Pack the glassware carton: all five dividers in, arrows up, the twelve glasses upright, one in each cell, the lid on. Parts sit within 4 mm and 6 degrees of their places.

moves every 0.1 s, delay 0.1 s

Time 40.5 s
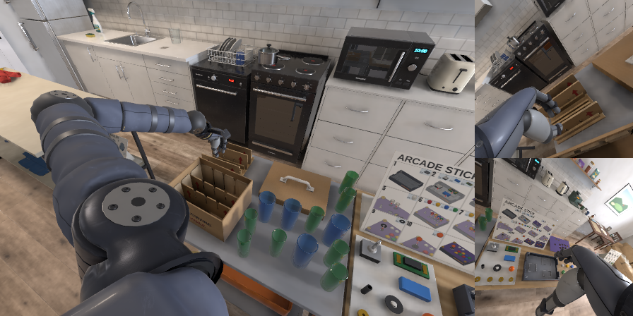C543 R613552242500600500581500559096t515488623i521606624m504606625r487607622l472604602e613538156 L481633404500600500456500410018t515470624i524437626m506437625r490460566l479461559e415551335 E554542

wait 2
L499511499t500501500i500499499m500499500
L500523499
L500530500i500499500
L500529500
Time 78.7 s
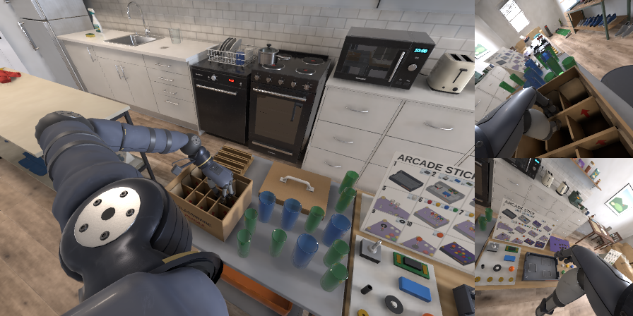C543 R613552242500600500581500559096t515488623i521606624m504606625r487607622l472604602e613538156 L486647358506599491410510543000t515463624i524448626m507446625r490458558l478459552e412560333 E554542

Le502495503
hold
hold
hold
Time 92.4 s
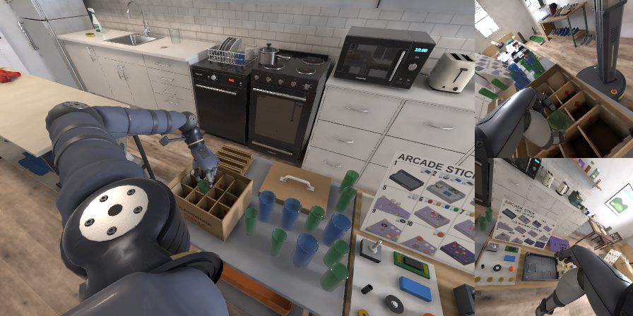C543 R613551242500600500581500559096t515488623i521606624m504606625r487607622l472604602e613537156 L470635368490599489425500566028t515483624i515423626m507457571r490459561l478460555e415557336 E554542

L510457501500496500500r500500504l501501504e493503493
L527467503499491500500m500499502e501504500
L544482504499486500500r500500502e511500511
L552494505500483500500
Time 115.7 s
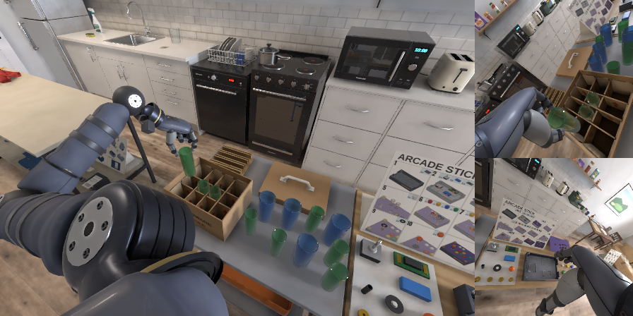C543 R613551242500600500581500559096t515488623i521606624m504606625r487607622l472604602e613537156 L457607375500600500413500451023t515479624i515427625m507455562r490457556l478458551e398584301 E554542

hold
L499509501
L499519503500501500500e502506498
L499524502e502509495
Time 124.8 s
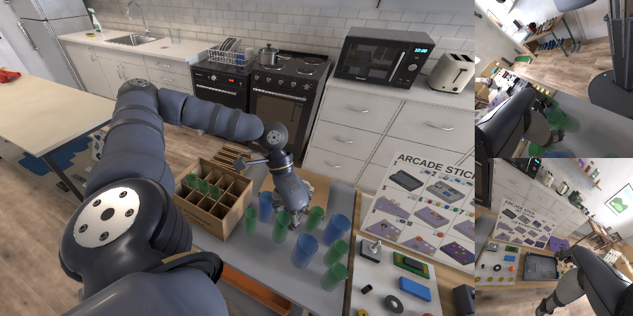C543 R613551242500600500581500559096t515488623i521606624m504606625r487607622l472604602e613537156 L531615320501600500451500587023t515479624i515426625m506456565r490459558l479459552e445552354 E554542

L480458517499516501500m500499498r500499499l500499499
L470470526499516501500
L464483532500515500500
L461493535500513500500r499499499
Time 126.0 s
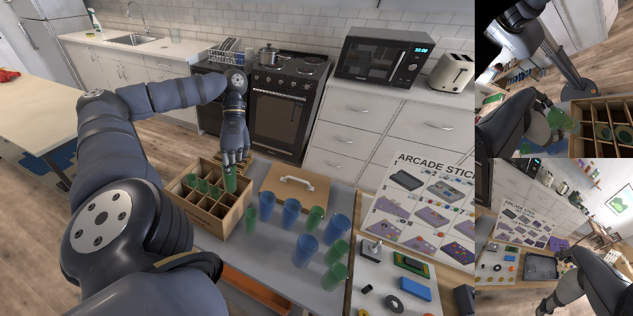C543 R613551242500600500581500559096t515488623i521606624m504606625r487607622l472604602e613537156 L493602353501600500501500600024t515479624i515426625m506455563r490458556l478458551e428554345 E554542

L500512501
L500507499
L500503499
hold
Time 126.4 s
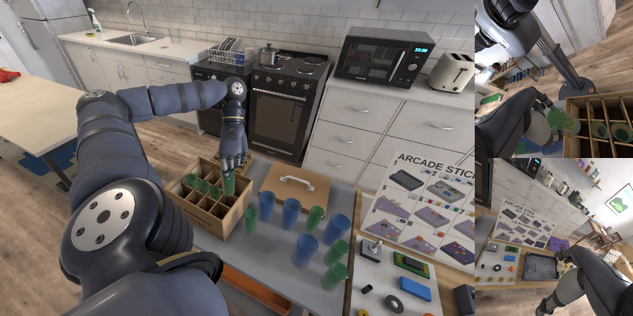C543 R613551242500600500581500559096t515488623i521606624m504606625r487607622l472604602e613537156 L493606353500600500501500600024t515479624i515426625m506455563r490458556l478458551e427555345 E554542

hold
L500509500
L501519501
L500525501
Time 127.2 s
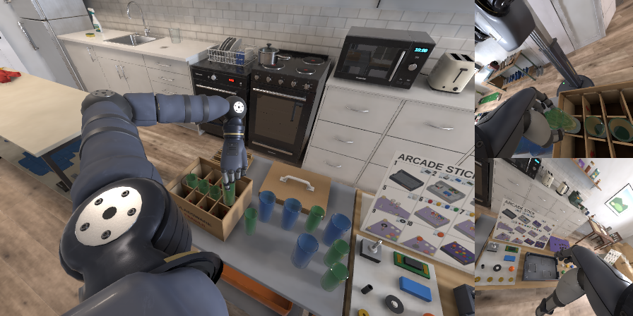C543 R613551242500600500581500559096t515488623i521606624m504606625r487607622l472604602e613537156 L493621354500600500501500600024t515479624i515426625m506455563r490458556l478458551e429555346 E554542

L500532499
L500528499
L500523500e508499505
L500519500e507499504
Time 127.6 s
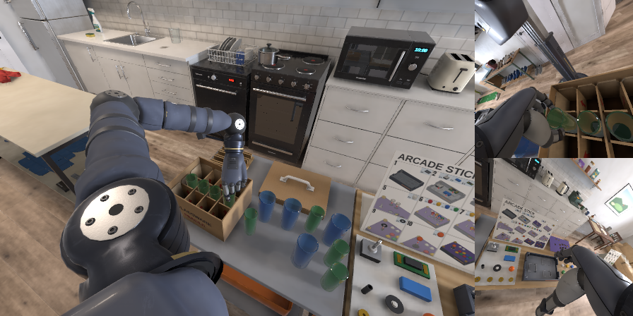C543 R613551242500600500581500559096t515488623i521606624m504606625r487607622l472604602e613537156 L493634353500600500501500600024t515479624i515426625m506455563r490457556l478458551e432556348 E554542

L500516500e507500505
L499511499
L500505500
hold
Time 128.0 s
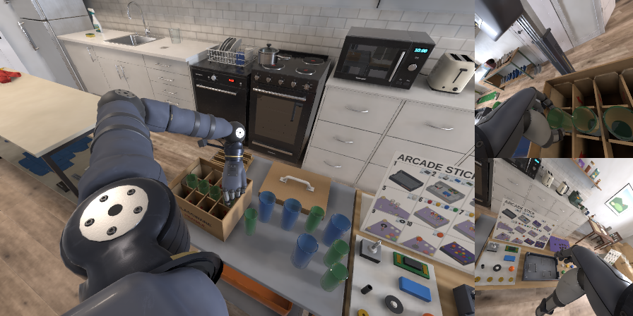C543 R613552242500600500581500559096t515488623i521606624m504606625r487607622l472604602e613537156 L493641354500600500501500600024t515479624i515426625m506455563r490457556l478458551e435556350 E554542

hold
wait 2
L500500500499501500500t501493499i501507499
Lt500501500i500501500
L500500500500500500500t500501500i500499500
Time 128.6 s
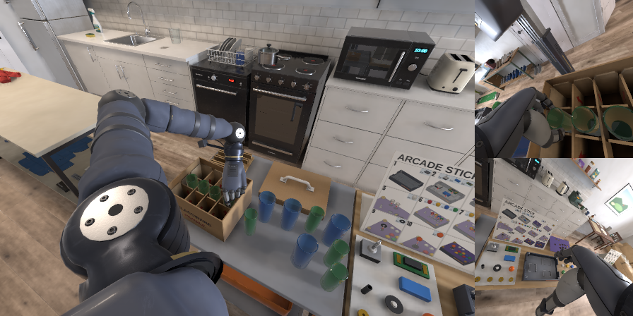C543 R613552242500600500581500559096t515488623i521606624m504606625r487607622l472604602e613537156 L493641354500600500502500600024t516480624i515426625m506455563r490457556l478458551e435557350 E554542

Lt500502500i500497500
hold
Lt500501500
L500494500t500502500i500501500m500500501r500501501l500500501
L500484500t500501500i500501500m500501505r500502503l501502503
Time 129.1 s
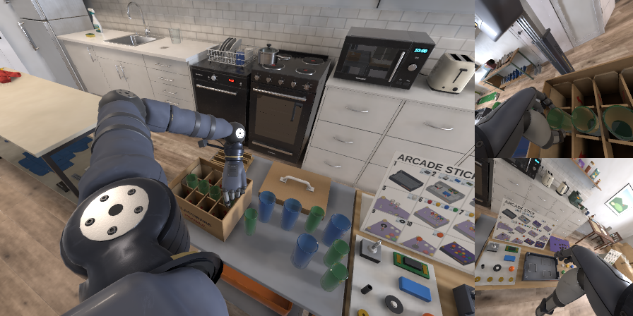C543 R613551242500600500581500559096t515488623i521606624m504606625r487607622l472604602e613537156 L493641354500600500502500600028t515482624i515423625m506455563r490457556l478458551e435557350 E554542

L501471499500499500500m500502507r500501503l501503504
L502460497500498500500m500501507r500501506l500501504
L509461491500494500500m500500506r500501505l500501503
L518473483500488500500r500500504
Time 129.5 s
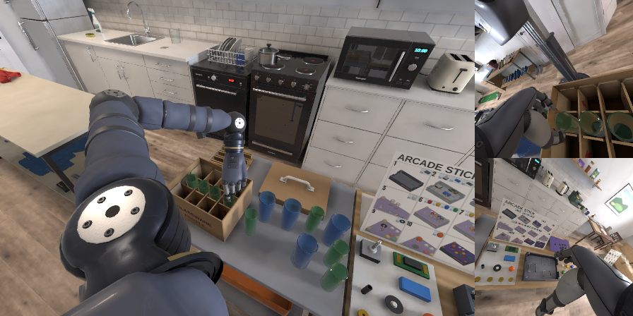C543 R613552242500600500581500559096t515488623i521606624m504606625r487607622l472604602e613537156 L494630353500600500500500600028t515483624i515424625m506457570r490459560l478460555e431556348 E554542

L525485478500484501500r500500502l501500502
L527494477499483501500m500500501r500500502l501500502
L526502478499484500500
L523508479500484499500l500500502
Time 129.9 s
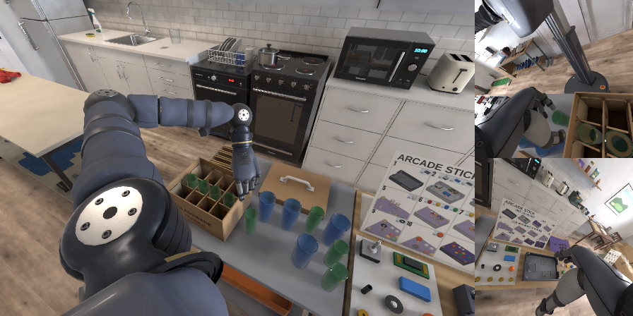C543 R613552242500600500581500559096t515488623i521606624m504606625r487607622l472604602e613537156 L505622344499600500476500597028t515483624i515424625m506457574r490459565l479461558e431555347 E554542

L517514484500488499500r500500501
L509519491500493499500
L504518497
L501511499
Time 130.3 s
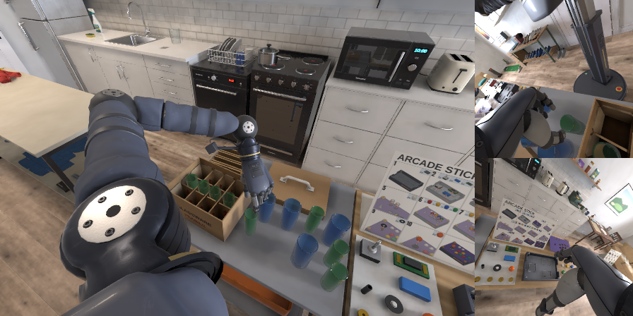C543 R613551242500600500581500559096t515488623i521606624m504606625r487607622l472604602e613537156 L511627338500600500463500593028t515483624i515424625m506457574r490459566l478461560e432556348 E554542

L500504500500500500500
hold
hold
hold
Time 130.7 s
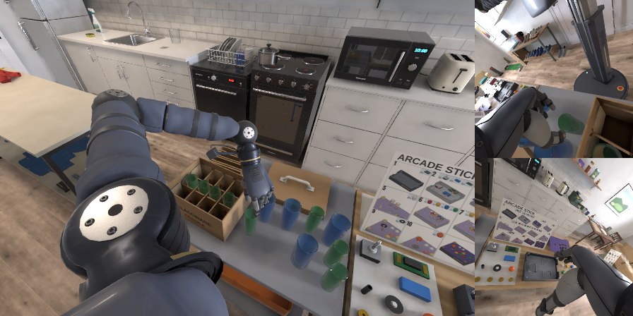C543 R613551242500600500581500559096t515488623i521606624m504606625r487607622l472604602e613537156 L511630338500600500462500593028t515483624i515424625m506457574r490459566l478461560e433556349 E554542

hold
L500511500t500503500i500497500
L499521500
L499526500e509500505
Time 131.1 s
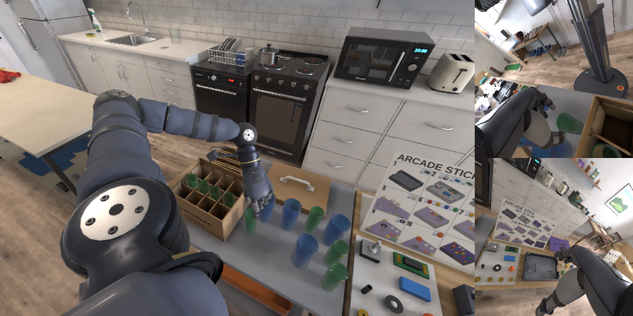C543 R613551242500600500581500559096t515488623i521606624m504606625r487607622l472604602e613537156 L511633338500600500462500593030t515484624i515422625m506457574r490459566l478461560e433556349 E554542

Re501503500 L500524500e510499506
L500516500
L500508500
hold
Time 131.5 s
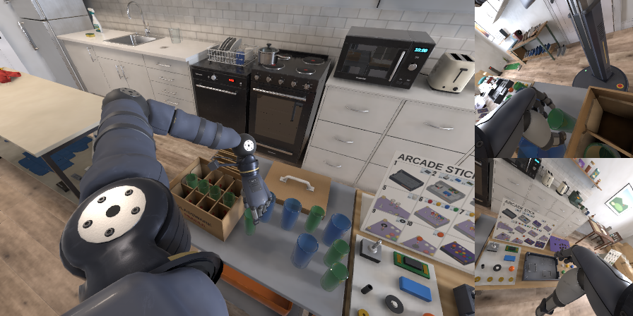C543 R613551242500600500581500559096t515488623i521606624m504606625r487607622l472604602e613538156 L511642338500600500462500593032t515486624i515421625m506457574r490459566l478461560e437556351 E554542

hold
hold
hold
Lt500494500i500505500
hold
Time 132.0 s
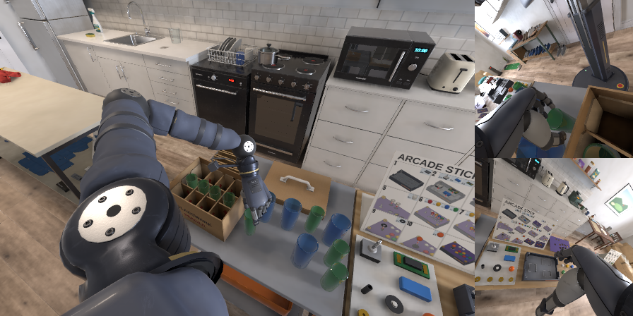C543 R613551242500600500581500559096t515488623i521606624m504606625r487607622l472604602e613538157 L511642338500600500462500593032t515486624i515421625m506457574r490459566l478461560e437556351 E554542

Li500505500
Lt500496500i500505500
Lt500498500i500503500
Lt500492499i501508499m500500498r500500498l501500498
Lt500487497i501513497m500500497r500500497
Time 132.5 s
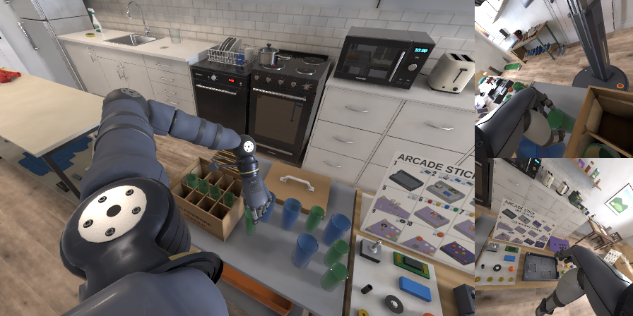C543 R613551242500600500581500559096t515488623i521606624m504606625r487607622l472604602e613538157 L511642338500600500462500593025t515481625i515426626m506457574r490459566l478461560e437556351 E554542

Lt501486497i502514497m500500497l501500497
L500494500t501485497i501515497m500500497r500500497
L500482500m500500497r500500497l501500497
L500468500m500500497r500500497
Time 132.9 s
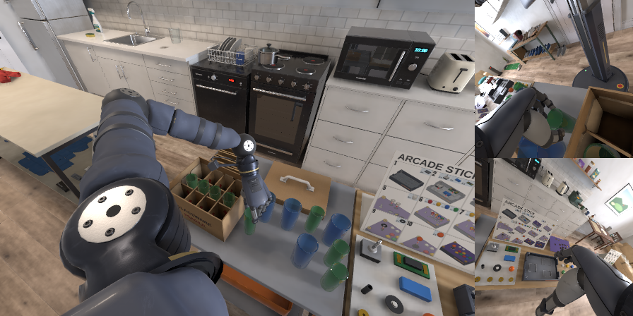C543 R613551242500600500581500559096t515488623i521606624m504606625r487607622l472604602e613538156 L511640338500600500462500593023t515480624i515427625m506457570r490459562l479461556e437556350 E554542

L500456500500499500500m500500497r500500497l500500498
L500449499500498500500m500500497l500500498
L499447500500497500500m500500497r500499497l500500498
L494448502500497500500
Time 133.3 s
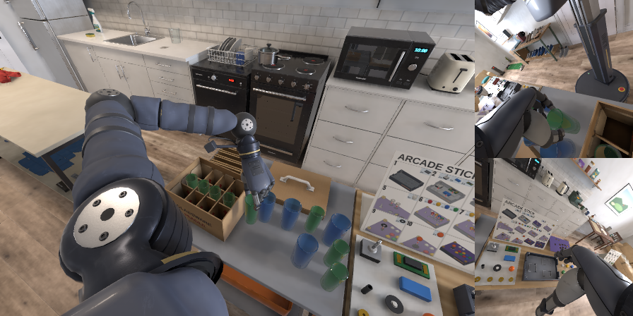C543 R613551242500600500581500559096t515488623i521606624m504606625r487607622l472604602e613538157 L511621338500600500460500592023t515480624i515427625m506457566r490460559l479461553e431555347 E554542

L485451505499497501500m500499498r500499498l500499499
L473460509499497501500
L462472514500497500500
L454484517500497500500m500499499r499499499l500499499e472517475
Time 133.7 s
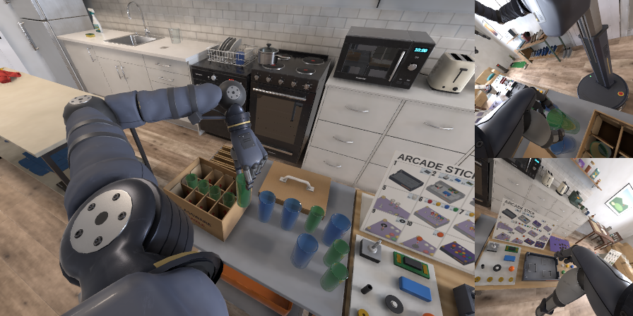C543 R613551242500600500581500559096t515488623i521606624m504606625r487607622l472604602e613538157 L502601341500600500456500590023t515480624i515427625m506456563r490459557l479460552e422556342 E554542

L450493517500497501500e472518473
L450499518499497501500e476515474
L450501518499497501500
L453501517500498501500
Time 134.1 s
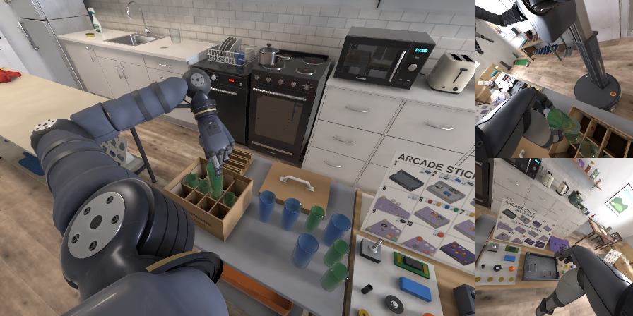C543 R613551242500600500581500559096t515488623i521606624m504606625r487607622l472604602e613538156 L478598349501600499451501587024t515480624i515427625m506455563r490458556l478459551e408564328 E554542

L456501515500498501500e485497481
L465505512e488490485
L476512509500499501500e490488488
L487516505e494488493
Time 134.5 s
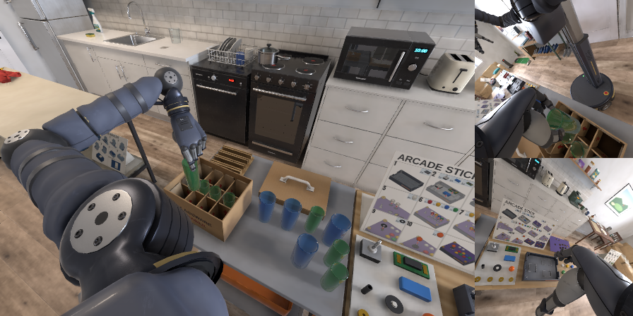C543 R613551242500600500581500559096t515488623i521606624m504606625r487607622l472604602e613538157 L464600354501600499449501586024t515480624i515427625m506455563r490458556l478459551e404564322 E554542

L495516502e497491497
L499513501
L500508500
hold
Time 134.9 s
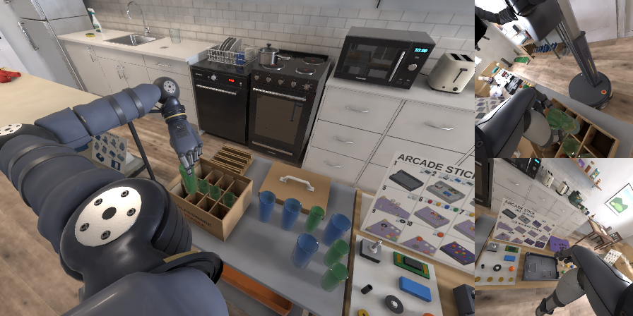C543 R613551242500600500581500559096t515488623i521606624m504606625r487607622l472604602e613538156 L461607355500600499449500586024t515480624i515427625m506455563r490458556l478459551e402560320 E554542

L500500500
hold
hold
hold
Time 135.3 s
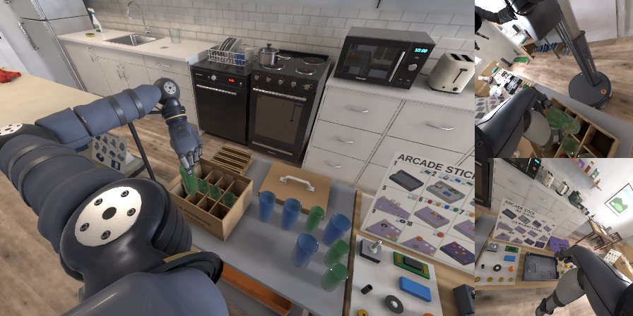C543 R613551242500600500581500559096t515488623i521606624m504606625r487607622l472604602e613538156 L461607355500600500449500586024t515480624i515427625m506455563r490458556l478459551e402560320 E554542

hold
L501500499
hold
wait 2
L500509500
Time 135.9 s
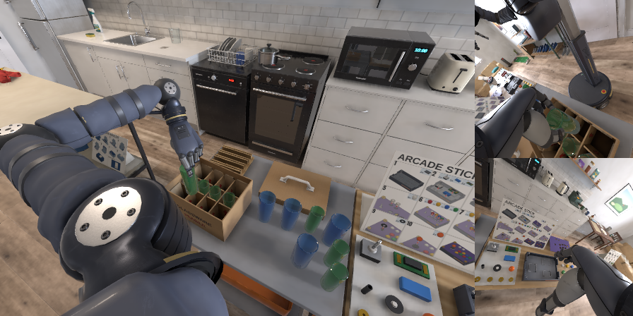C543 R613551242500600500581500559096t515488623i521606624m504606625r487607622l472604602e613538156 L462607355500600500449500586024t515480624i515427625m506455563r490458556l478459551e402560320 E554542

L500519499
L499524499
L499525500
L500527500
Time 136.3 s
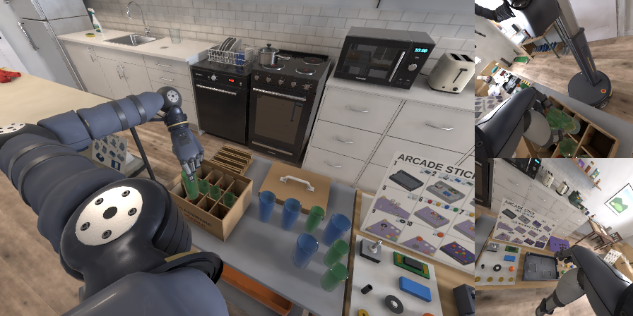C543 R613551242500600500581500559096t515488623i521606624m504606625r487607622l472604602e613538157 L462614355500600499449500586024t515480624i515427625m506455563r490458556l478459551e402559320 E554542

L500529500
L500531500
L500532500e503504504
L500528500e503504504
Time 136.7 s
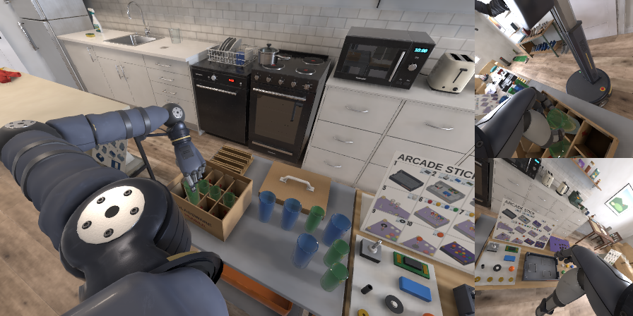C543 R613551242500600500581500559096t515488623i521606624m504606625r487607622l472604602e613538157 L462627355500600499449500586024t515480624i515427625m506455563r490458556l478459551e403559322 E554542

L500522500
L500519499
L500516499
L500510500
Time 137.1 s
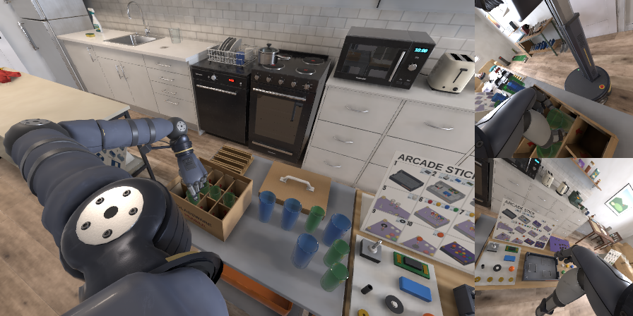C543 R613551242500600500581500559096t515488623i521606624m504606625r487607622l472604602e613538156 L462638355500600499449500586024t515480624i515427625m506455563r490458556l478459551e405560325 E554542

L500505500
hold
hold
hold
